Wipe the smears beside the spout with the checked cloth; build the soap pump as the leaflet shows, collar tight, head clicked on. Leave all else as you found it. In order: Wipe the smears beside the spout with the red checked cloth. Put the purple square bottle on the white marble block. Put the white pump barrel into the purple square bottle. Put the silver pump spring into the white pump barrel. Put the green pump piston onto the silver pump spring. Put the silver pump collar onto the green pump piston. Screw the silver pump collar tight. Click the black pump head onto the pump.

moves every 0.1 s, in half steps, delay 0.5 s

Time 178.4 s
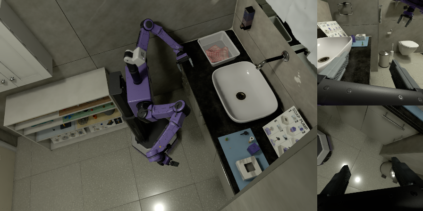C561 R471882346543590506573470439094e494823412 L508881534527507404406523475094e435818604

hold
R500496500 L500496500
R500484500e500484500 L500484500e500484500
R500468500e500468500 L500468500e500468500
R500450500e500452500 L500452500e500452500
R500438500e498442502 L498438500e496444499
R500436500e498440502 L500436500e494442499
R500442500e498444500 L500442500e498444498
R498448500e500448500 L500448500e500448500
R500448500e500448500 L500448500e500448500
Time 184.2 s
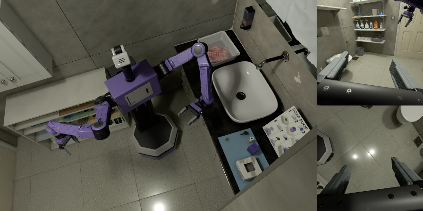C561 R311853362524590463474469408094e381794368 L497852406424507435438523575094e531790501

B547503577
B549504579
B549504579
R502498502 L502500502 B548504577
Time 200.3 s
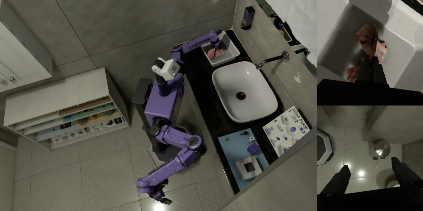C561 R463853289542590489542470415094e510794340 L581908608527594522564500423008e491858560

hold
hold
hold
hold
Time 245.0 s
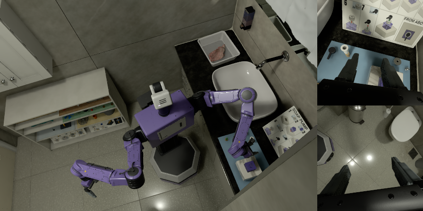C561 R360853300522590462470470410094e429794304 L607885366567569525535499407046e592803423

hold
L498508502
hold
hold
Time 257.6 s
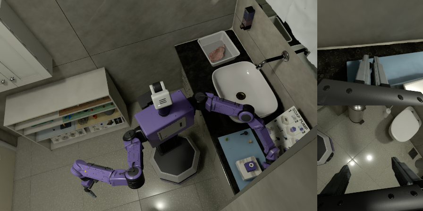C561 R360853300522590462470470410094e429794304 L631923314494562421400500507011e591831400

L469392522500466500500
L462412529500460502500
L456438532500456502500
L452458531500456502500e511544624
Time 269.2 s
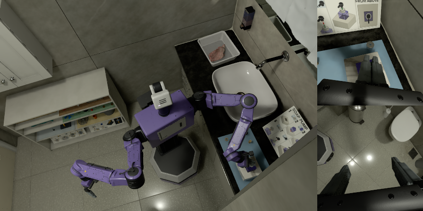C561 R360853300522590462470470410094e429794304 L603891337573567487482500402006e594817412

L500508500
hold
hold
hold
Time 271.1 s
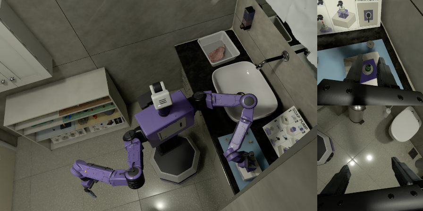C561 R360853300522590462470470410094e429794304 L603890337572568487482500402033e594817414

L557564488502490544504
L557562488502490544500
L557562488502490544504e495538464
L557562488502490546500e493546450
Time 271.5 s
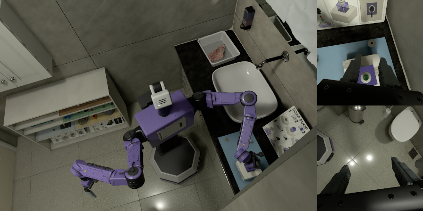C561 R360853300522590462470470410094e429794304 L611892336558581492488499401041e595817417

L555564491502490544500e486560437
L549566489501490540500
L539566491500492532500
L524548495499494520500
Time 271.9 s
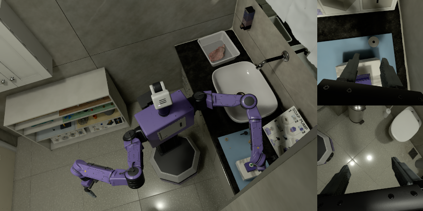C561 R360853300522590462470469410094e429794304 L621903334534594497494499400048e595821413

L510526499499498510503
hold
hold
hold
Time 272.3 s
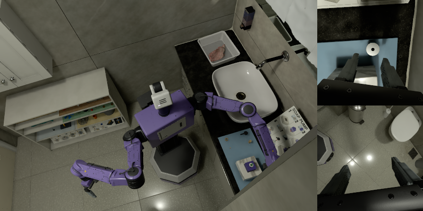C561 R360853300522590462470470410094e429794304 L631915332506600500501500400052e591833400

hold
hold
hold
hold
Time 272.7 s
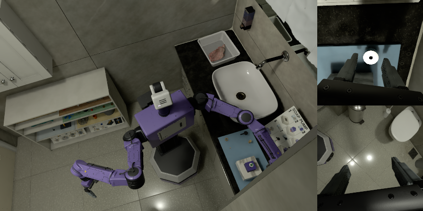C561 R360853300522590462470470410094e429794304 L633920331500600500503500400055e589836396

L502516498
L501530496
L501538496
L502532498
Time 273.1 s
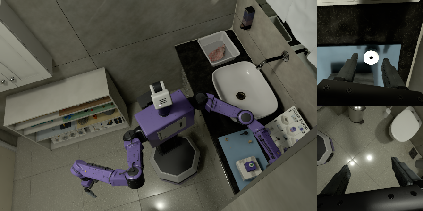C561 R360853300522590462470470410094e429794304 L633920331500600500503500400055e589836396

L500524500
L500514502
L500508500
L500504500
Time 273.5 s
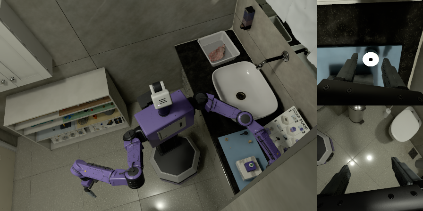C561 R360853300522590462470470410094e429794304 L633923331500600500503500400055e588838395

hold
hold
L500500500500500500460
L500500500500500500460
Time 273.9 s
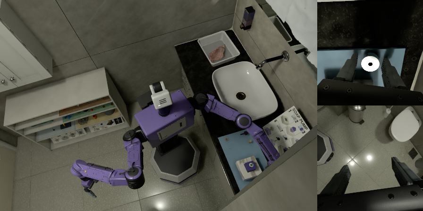C561 R360853300522590462470470410094e429794304 L634927331500600500503500400055e586841392

L500500500500500500460
L500500500500500500490
L500500500500500500490
L500500500500500500490
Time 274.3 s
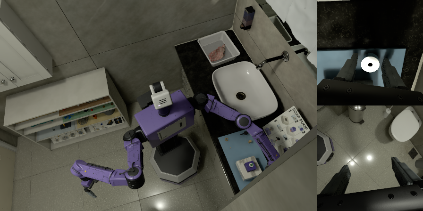C561 R360853300522590462470470410094e429794304 L634927331500600500503500400055e586841392

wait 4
L500470500
L498440500
L496404501
L492386503500502500500
L486374504500504500500e525436547
L481372507500508502500e519442550
L469374508500512502500
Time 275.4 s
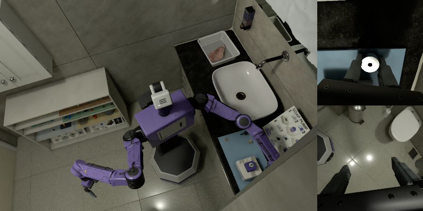C561 R360853300522590462470470410094e429794304 L633927331500600500503500400037e586841392

L455380510502516502500
L431398515502524502500
L410422520502532502500
L390452525502540502500
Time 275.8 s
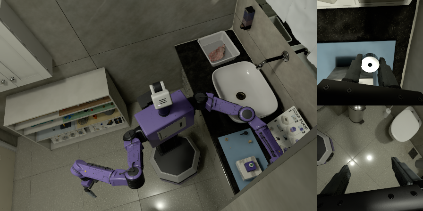C561 R360853300522590462470470410094e429794304 L633909331501600500502500400037e591830400

L380480526502542502500
L390506525500538502500e506504544
L410520520500532502500e505512534
L443520512500520502500
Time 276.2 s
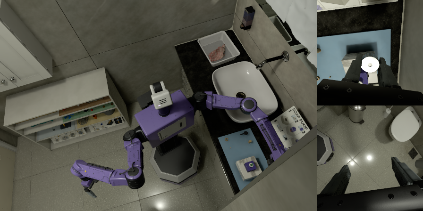C561 R360853300522590462470470410094e429794304 L624887333500600500491500400037e594819412

hold
hold
hold
hold
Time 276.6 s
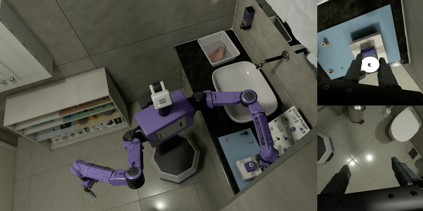C561 R360853300522590462470470410094e429794304 L607883336501600500471500404037e595817419

L500510500
L500520498
L500522498
L500518498
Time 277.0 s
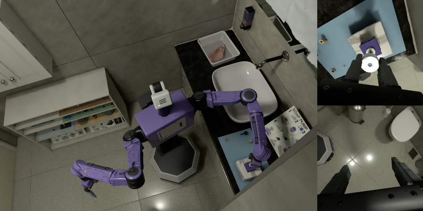C561 R360853300522590462470470410094e429794304 L600886338500600500463500407037e595819421

L500514500
L500514500
L500518500
L500524500
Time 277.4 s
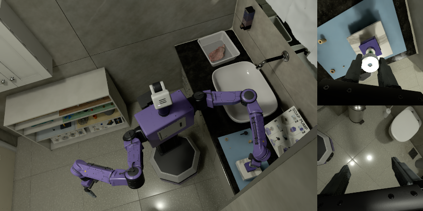C561 R360853300522590462470470410094e429794304 L600888338500600500463500407037e595819421

L500528500
L500532500
L500532502
L500530500
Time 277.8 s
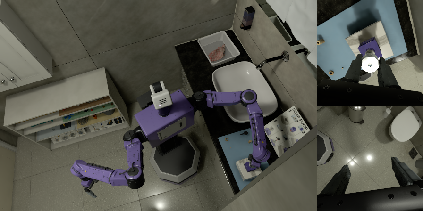C561 R360853300522590462470470410094e429794304 L600891338500600500463500407037e595820420

L500522500
L500514500
hold
hold
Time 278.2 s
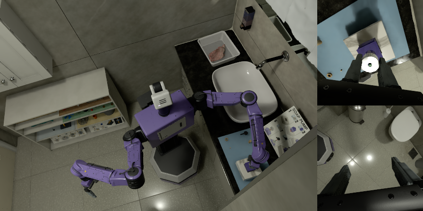C561 R360853300522590462470470410094e429794304 L600895338500600500462500407037e596821419

hold
hold
hold
L498502500500508500500
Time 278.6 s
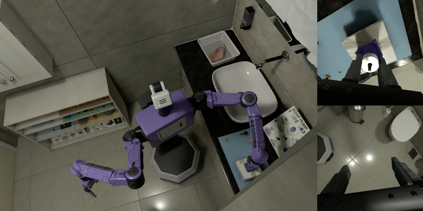C561 R360853300522590462470470410094e429794304 L600899338500600500463500407037e596822418

L498502500500540500500
L498502502500576500500e501510504
L500502502500602500500
L500502502500612500500
L500502502500616500500e502518502
L500502502500614500500
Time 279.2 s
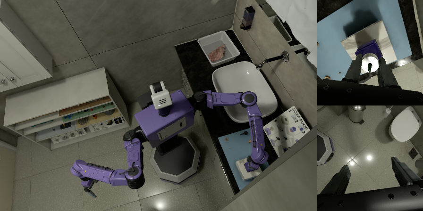C561 R360853300522590462470470410094e429794304 L600899337500600500460500408037e596822419

L500500502500602500500
L500500502500586500500
L500500502502556500500
hold
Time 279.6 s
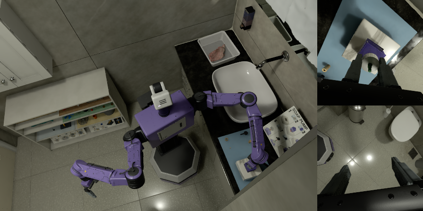C561 R360853300522590462470469410094e429794304 L600899337500600500417500445037e596824419

hold
L500500502500502500500
hold
hold
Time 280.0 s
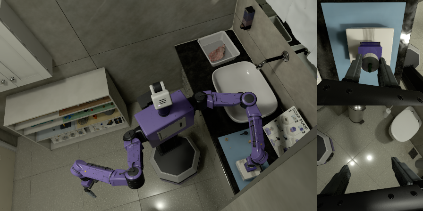C561 R360853300522590462470470410094e429794304 L600899338500600499400500499037e596826420

hold
L500500500500500500514
hold
hold
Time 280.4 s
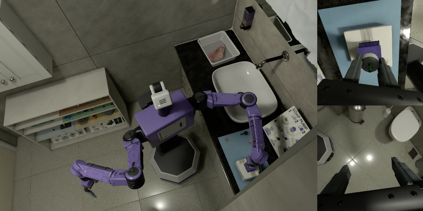C561 R360853300522590462470470410094e429794304 L600899338500600500400500507037e596826419

hold
L498500500500476500500
L498500500500434500500
L500500500500396500500e500492498
L500500500500374500500
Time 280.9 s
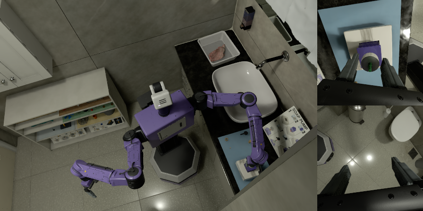C561 R360853300522590462470470410094e429794304 L600899338500600500400500507051e596826420

L500500500500368502500
L500500500500366502500e499492496
L500500500500364500500
L500500500502364500500
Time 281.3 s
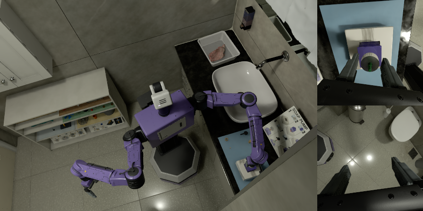C561 R360853300522590462470470410094e429794304 L600899338500600500401500486051e596825419

L500498500502364500500
L500498500500366500500e499490494
L500500502500366500500
L500500502500366500500
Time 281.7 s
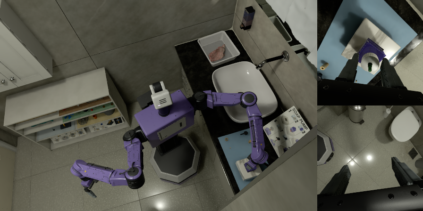C561 R360853300522590462470470410094e429794304 L600900338500600500432500427051e596823419

L500500502500366500500
L500500500500366500500e497484496
L500500500500364500500
L500500500500364500500e497486496
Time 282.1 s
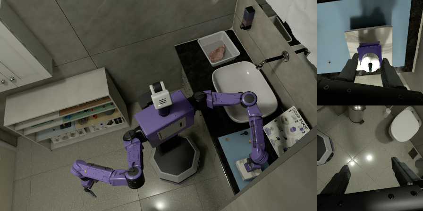C561 R360853300522590462470470410094e429794304 L600899338500600500505500400051e595821418

L500498500500364500500
L500500500500366500500e497486492
L500500500500366500500
L500500500500366502500
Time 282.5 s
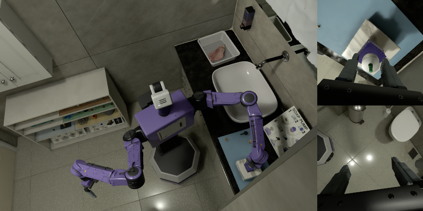C561 R360853300522590462470470410094e429794304 L600899338500600500574500433051e595818418

L500498500500366502500e495478493
L500498500500366500500
L500500500500374500500e495482491
L500500500500388500500
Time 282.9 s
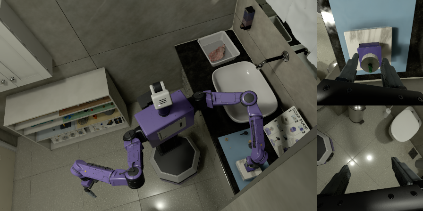C561 R360853300522590462470469410094e429794304 L600899338500600500600500507051e595816417

L500500500500416500500
L500498500500452500500
hold
hold
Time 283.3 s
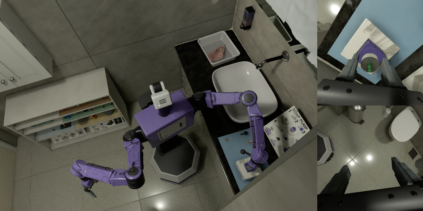C561 R360853300522590462470470410094e429794304 L600899338500600500565500576051e594812415

hold
L500502500500500500460
L500502500500500500460
L500500500500500500460
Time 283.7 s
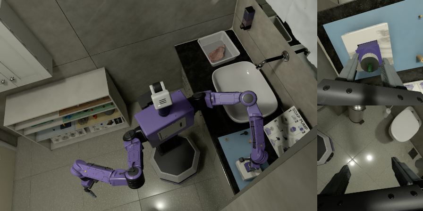C561 R360853300522590462470470410094e429794304 L600899338500600500515500599051e593809414

L500500502500500500490
L500500500500500500490
L500502500500500500490
L500504500500508500500
